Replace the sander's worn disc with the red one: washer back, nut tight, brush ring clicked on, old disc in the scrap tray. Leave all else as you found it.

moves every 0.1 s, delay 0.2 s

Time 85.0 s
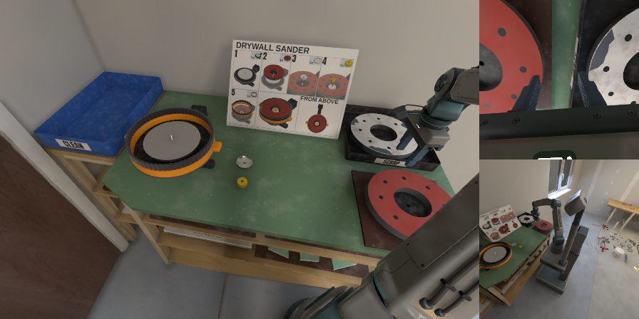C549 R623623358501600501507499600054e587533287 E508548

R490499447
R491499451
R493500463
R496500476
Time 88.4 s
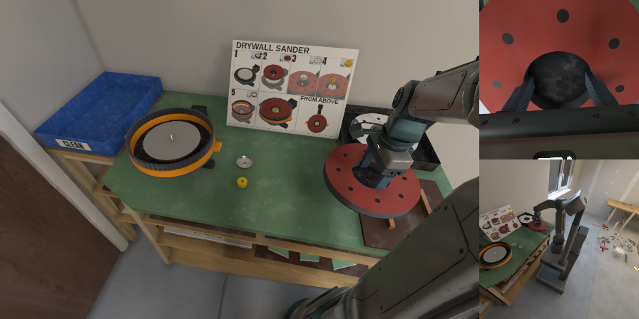C549 R581616337500600500507500600074e551516267 E508548

R444488516
R444488516
R444488516
R444488516
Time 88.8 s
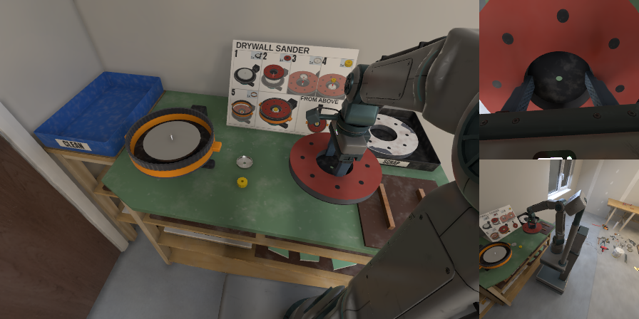C549 R559611344500600500508500600074e544515266 E508548

R444488515
R444488515e511503518
R444488516
R444490516
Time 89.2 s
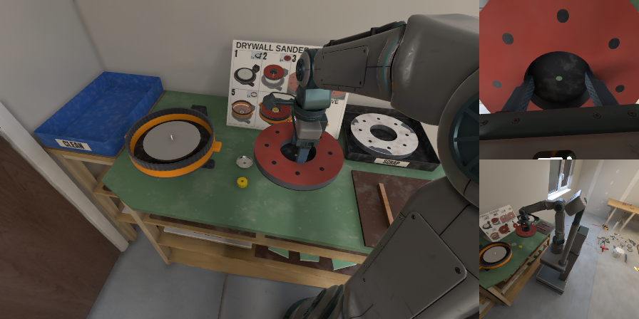C549 R536606351500600500508500600074e544515269 E508548

R443493516
R442496516
R443499516
R443500516
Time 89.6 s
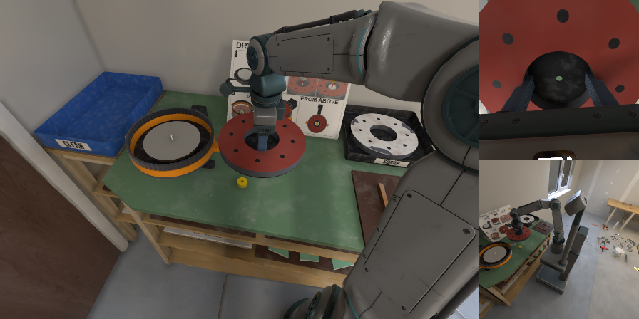C549 R513603358500600500508500600074e549518280 E508548

R443500516
R443499516
R443499516
R443500516
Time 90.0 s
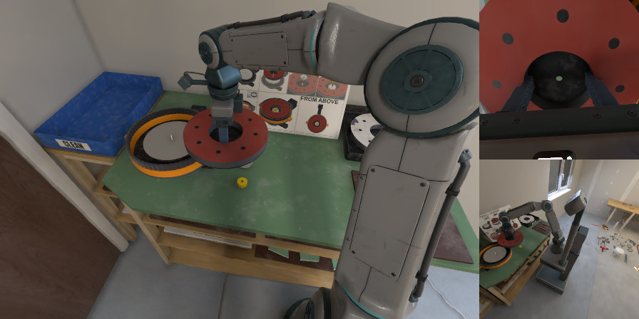C549 R489603365500600500508500600074e546525298 E508548

R443500516
R444501515e463529531
R448503514
R460508511
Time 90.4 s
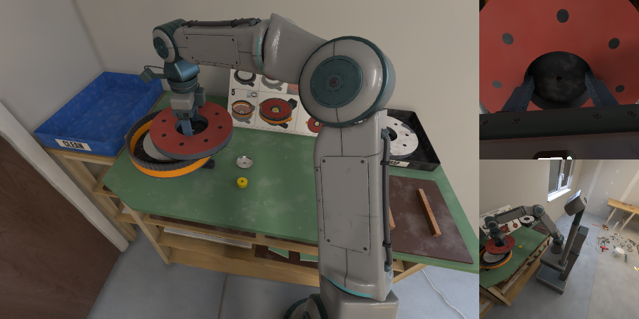C549 R466603373500600500507500600074e534534313 E508548

R473512507
R487513504
R496511502
hold
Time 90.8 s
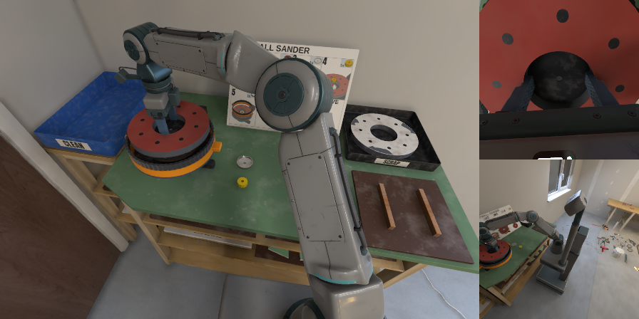C549 R451607377500600500507500600074e521545322 E508548

R501502500
R501500500
hold
hold
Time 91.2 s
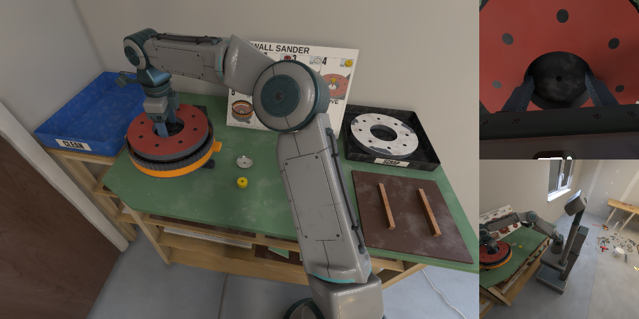C549 R451609377500600500507500600074e520546323 E508548

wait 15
R500501499
R500503499
R500504499
R500505500
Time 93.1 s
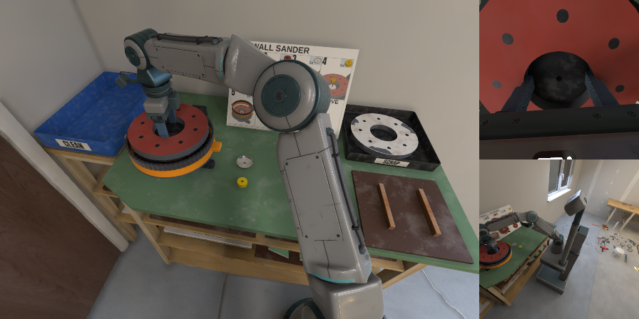C549 R451609377500600500507500600074e520546323 E508548

R500505500
R500505500
R501505500
R501505500
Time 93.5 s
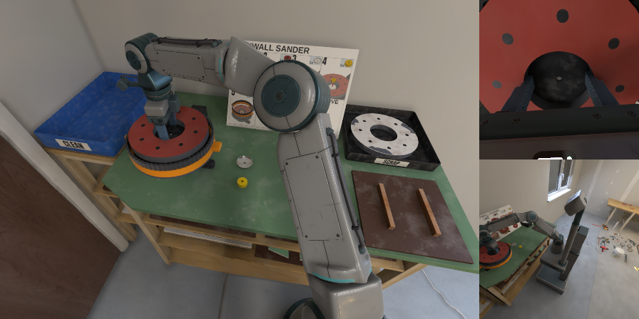C549 R451611377500600500507500600074e520546323 E508548

R500505500
R500505500
R500505499
R501504500
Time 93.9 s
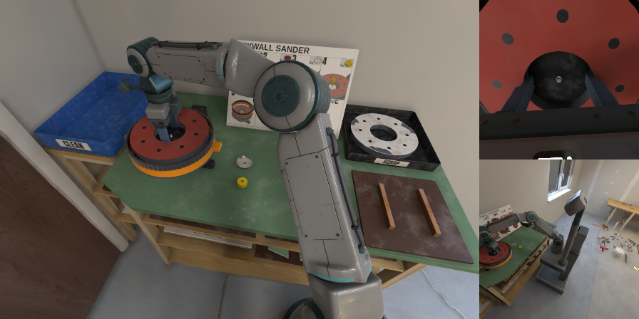C549 R451613377500600500507500600074e520546324 E508548

R500503500
hold
hold
hold
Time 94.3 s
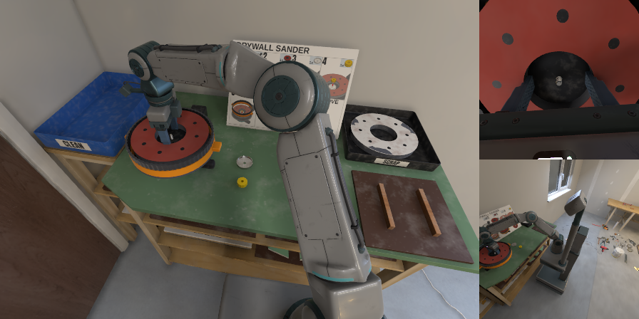C549 R451615377500600501507499600074e520547324 E508548

R500501499499500500490
R500501500499500500490
R500500500500500500490
hold
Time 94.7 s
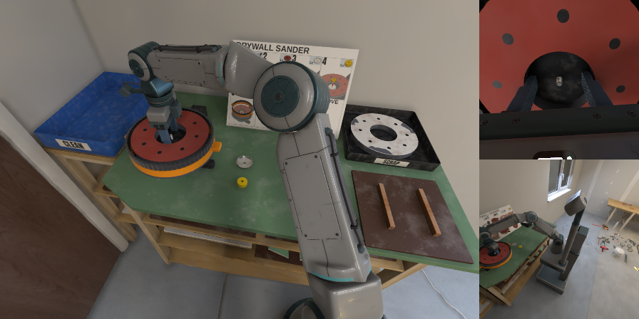C549 R451616377500600500507500600064e520547324 E508548

hold
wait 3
R500495500
R500489500
R501479500
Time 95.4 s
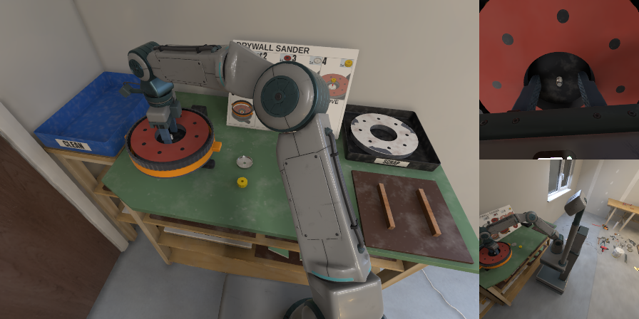C549 R451616377500600500507500600054e520547324 E508548

R503473500500500500503
R511473500
R521477499
R535485499
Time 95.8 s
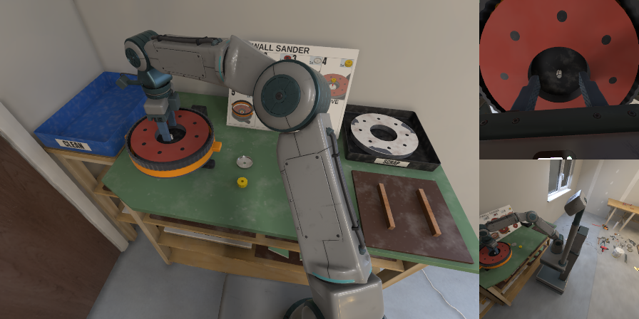C549 R451608377500600500507500600057e520545322 E508548

R546493499500500500506e536482488
R553499499
R555500499500500500504
R553501498
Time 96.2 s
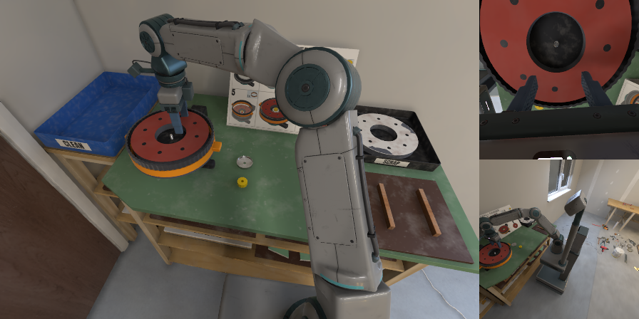C549 R464602376500600500507500600063e530539318 E508548

R551504499
R546513499
R539524499
R531536499
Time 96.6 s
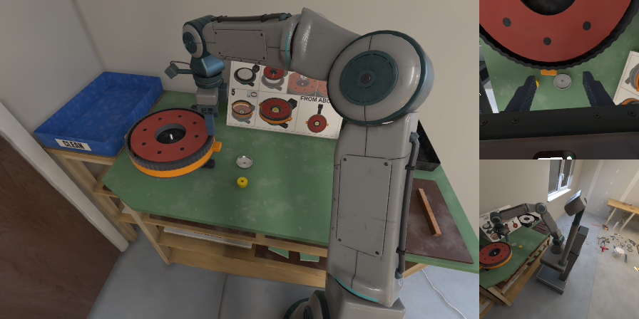C549 R485602375500600501507499600067e543532310 E508548

R526545500
R522547500
R519543500e512509511
R514532500
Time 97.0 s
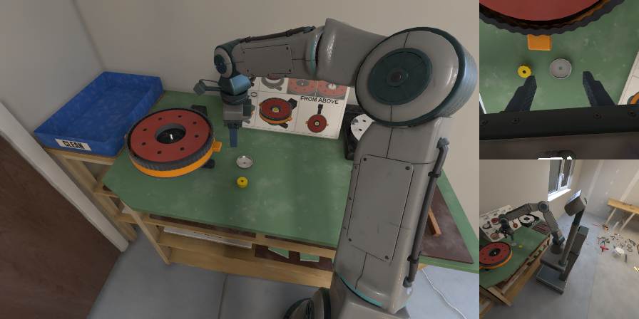C549 R499616375500600500507500600067e550531308 E508548

R509521500
R504509500
hold
hold
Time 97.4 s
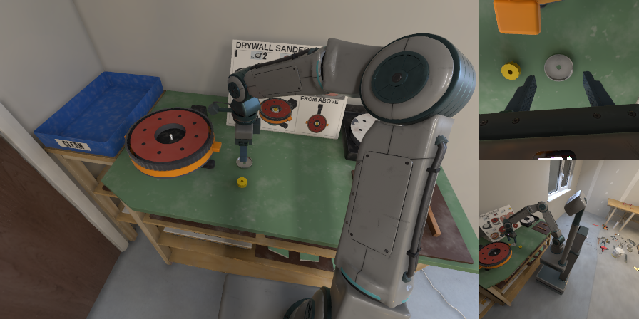C549 R505630375500600500507500600067e554534311 E508548

hold
R500508500
R500518499
R500526499
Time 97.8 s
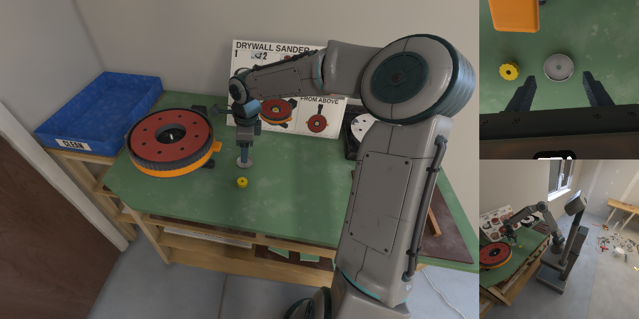C549 R506631375500600500507500600067e554534311 E508548

R500527499
R500521500
R500514500
R500506500
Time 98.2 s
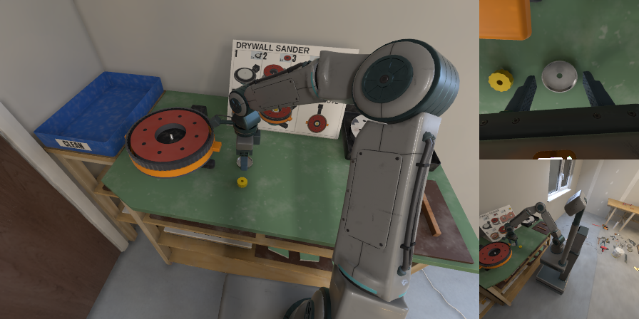C549 R506641374500600500507500600067e554537315 E508548

hold
hold
R500500500500500500476
hold
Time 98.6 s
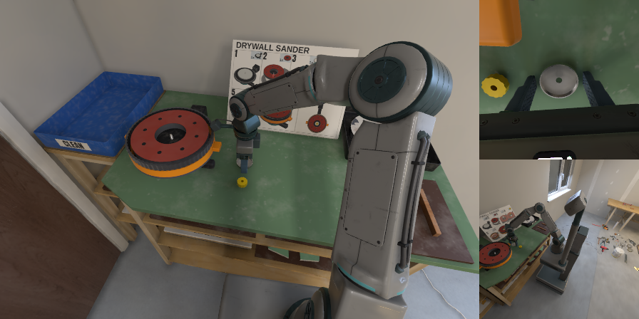C549 R506643374500600500507500600067e553538317 E508548

hold
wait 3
R500493500
R500485500
R499471500
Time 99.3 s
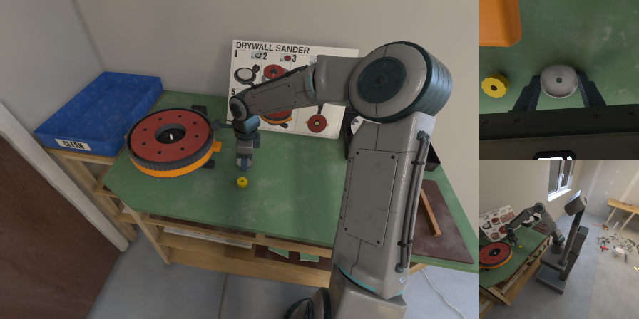C549 R506643374500600500507500600053e553538317 E508548

R496461499
R490452500
R483449500
R478447501
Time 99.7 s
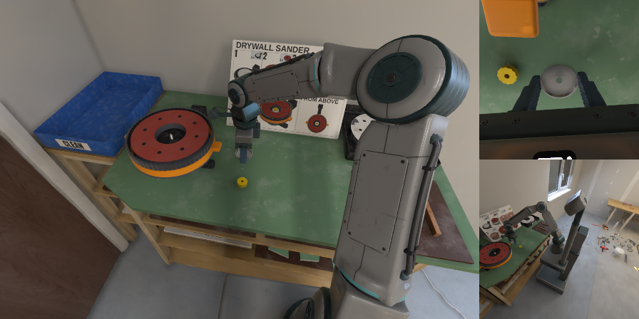C549 R505631374500600500507500600053e553534312 E508548

R475449500
R469457501e487500502
R462468501
R453482502
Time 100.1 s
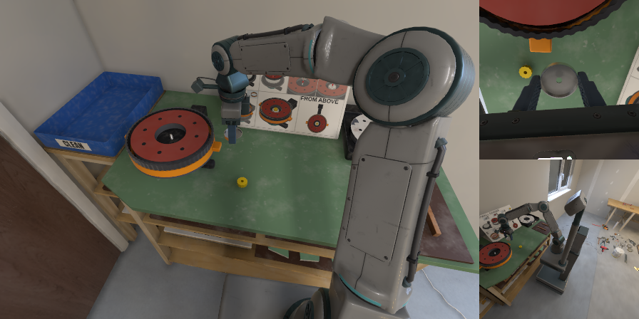C549 R496609375500600500508500600053e549530307 E508548

R446492501
R442499501
R442500502
R445502501
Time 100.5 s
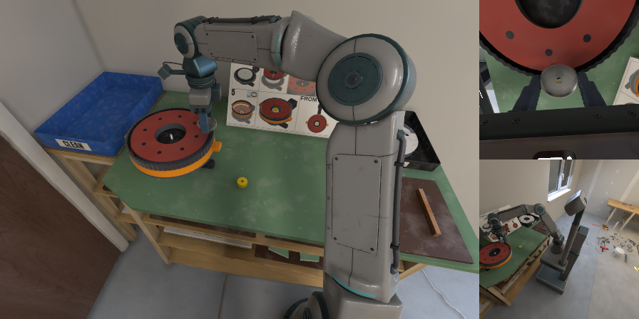C549 R476602376500600500507500600053e539534313 E508548

R451505501
R465512501
R479517501500500501500
R492516500
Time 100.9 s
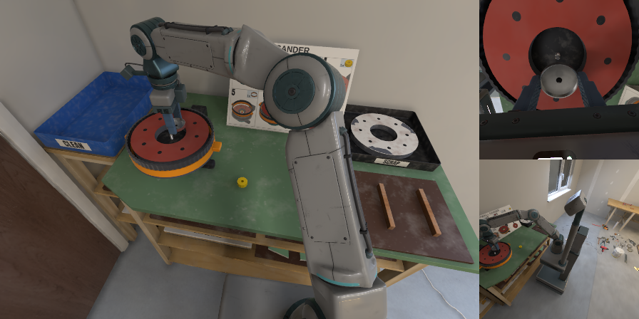C549 R454604377501600500507500600053e524542320 E508548

R498512500
hold
hold
R501500500
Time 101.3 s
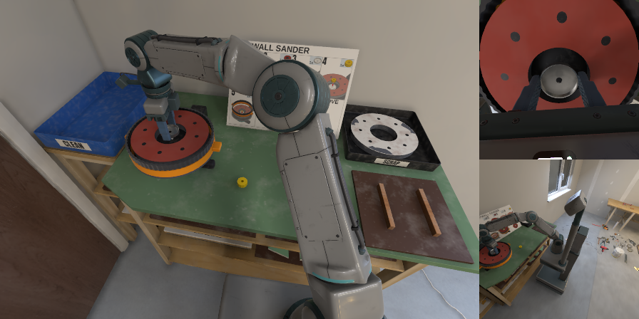C549 R450610377500600500507500600053e520546323 E508548

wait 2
R500502500
R500504500
R500505500
R501505500
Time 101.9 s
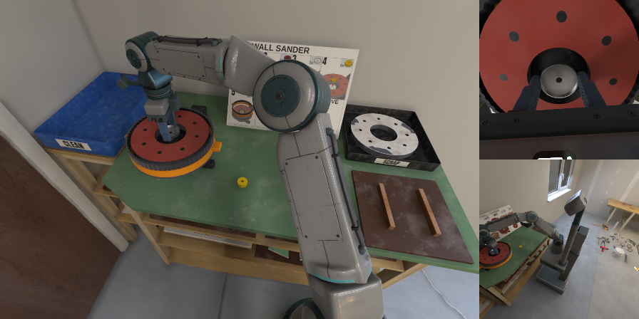C549 R451610377500600500507500600053e520546323 E508548

R501505500
R500505500
R500505500
R500505499
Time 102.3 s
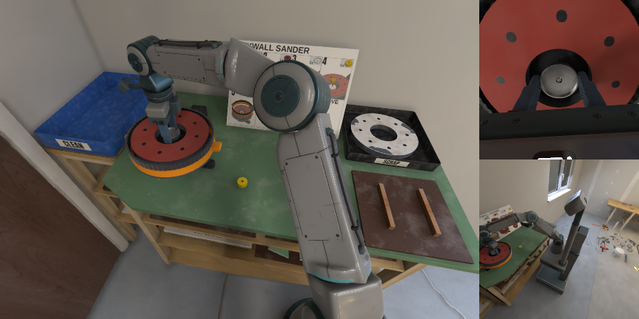C549 R451613377500600500507500600053e520546323 E508548

R500505499
R500504500
R500503500
hold
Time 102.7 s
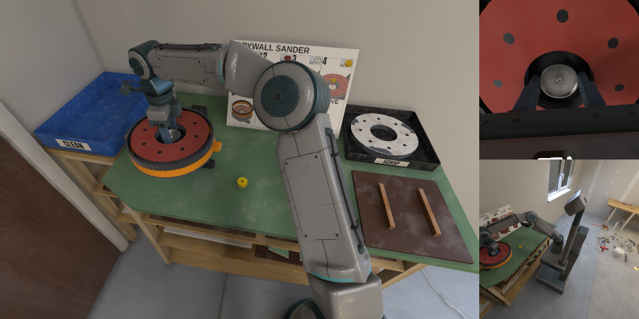C549 R451615377500600500507500600053e520546324 E508548

hold
R500500500500500500510
R500500500500500500508
hold
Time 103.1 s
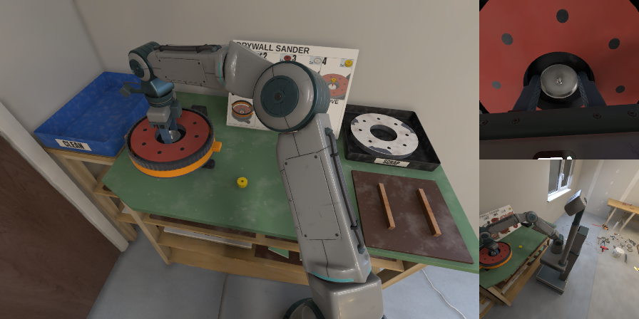C549 R451616377500600500507500600054e520547324 E508548

hold
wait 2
R501495500
R501489500e502500501
R501480500
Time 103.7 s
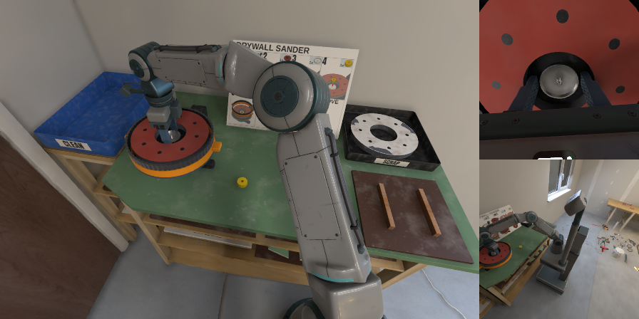C549 R451616377500600500507500600061e520547324 E508548

R502474499
R508472495
R518476491500500500496
R532485487
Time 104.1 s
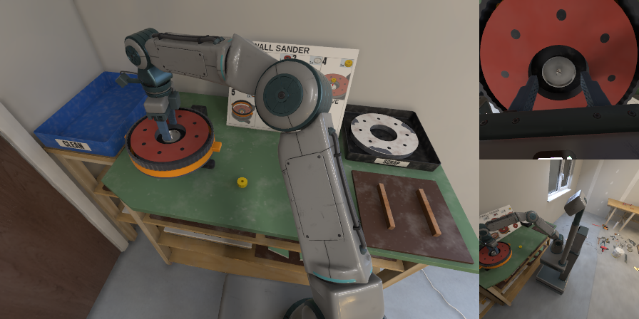C549 R451607377500600500507500600061e521545323 E508548

R542493483
R548498479
R550499478500499500495
R550500478
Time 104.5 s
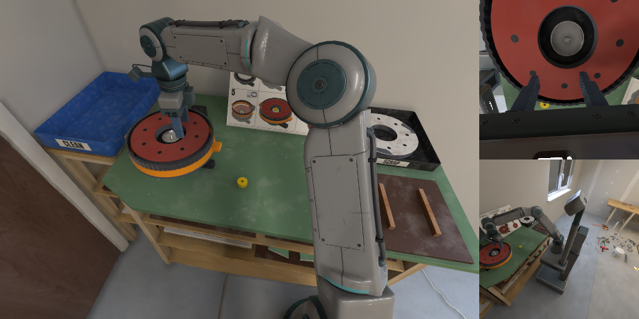C549 R465602371500600500508500600057e530537315 E508548

R549503479
R544512481
R538523484499500499500e516490478
R531534487e513496489
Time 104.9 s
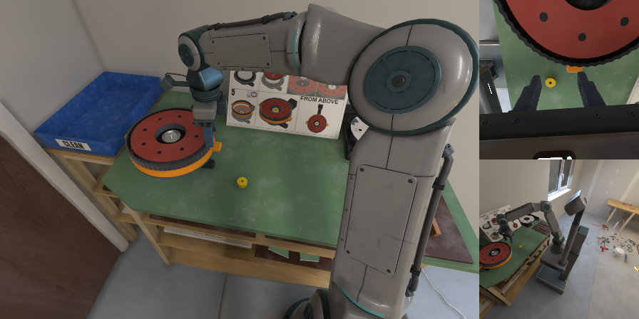C549 R485603361499600501507499600052e543526300 E508548

R527542489
R524544490
R521541491
R516530493
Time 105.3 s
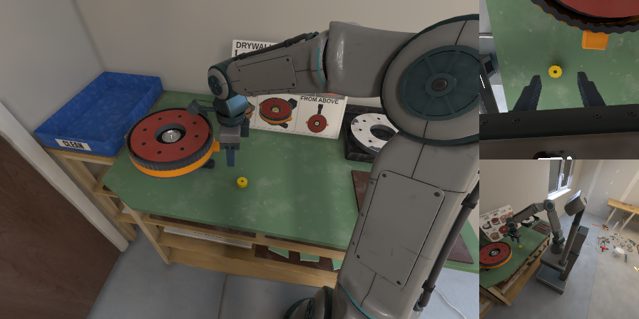C549 R497617356500600500507500600052e548523294 E508548

R510519495
R505509498
hold
hold
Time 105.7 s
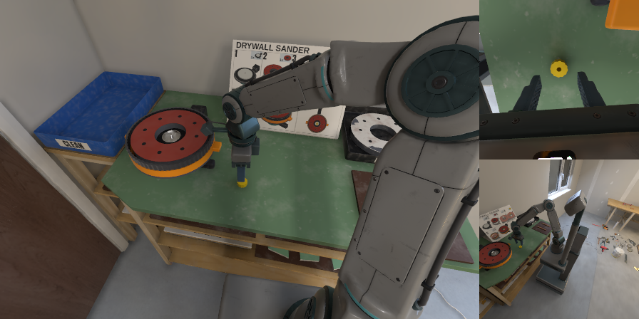C549 R503629353500600500507500600052e550524295 E508548

hold
R500508500
R500517500
R500525499
R500526499
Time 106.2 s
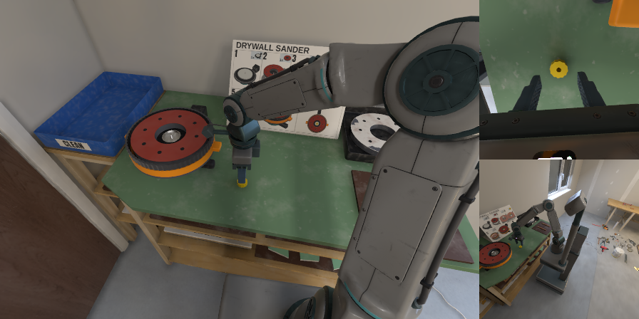C549 R503631353500600500507500600052e550524296 E508548

R500520500
R501513500
R500506500
hold
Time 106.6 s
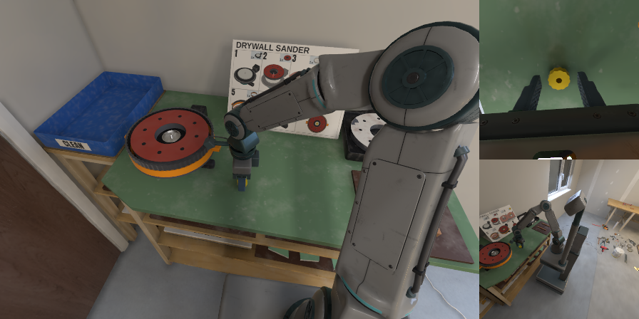C549 R503640353500600500507500600052e550527301 E508548

hold
R500500500500499500468
hold
hold
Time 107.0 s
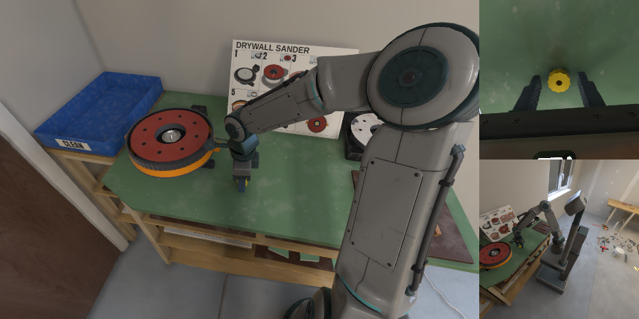C549 R503641353500600500507500600051e550528303 E508548

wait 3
R501493500
R500484500
R498471501500498500500
R494461502500495500500
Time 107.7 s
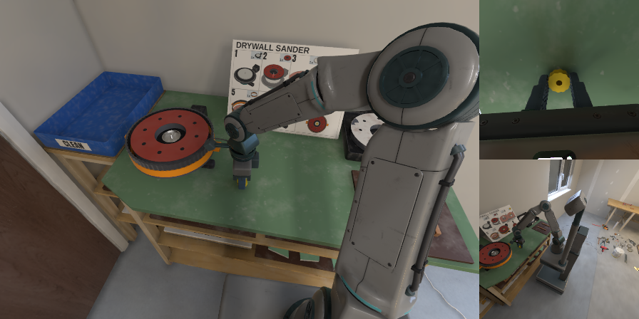C549 R503640353500600500506500600030e550527302 E508548

R488453505500489500500
R481450508500482500500e501496492
R476450511500477500500e501501502
R472452512500473500500
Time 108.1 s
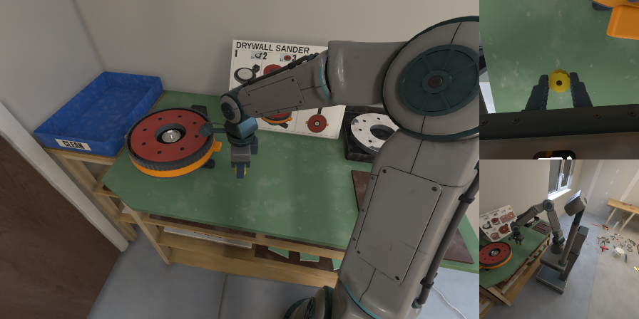C549 R501626354500600500498500600030e550524295 E508548

R467461514500469500500
R462472516500464500500
R457485519500459500500
R453494521500456500500
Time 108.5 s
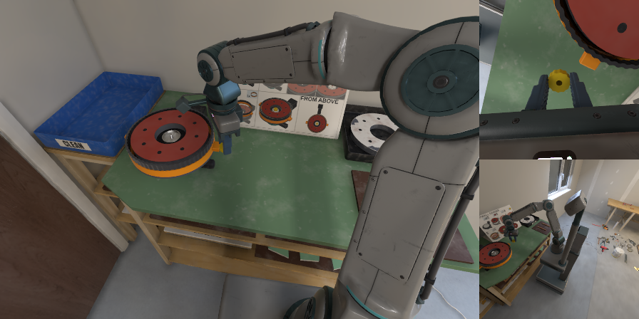C549 R490606359500600500462500593030e549525298 E508548

R451500522500454500500
R451501522500453501500
R452501520501454501500
R455503519501458501500
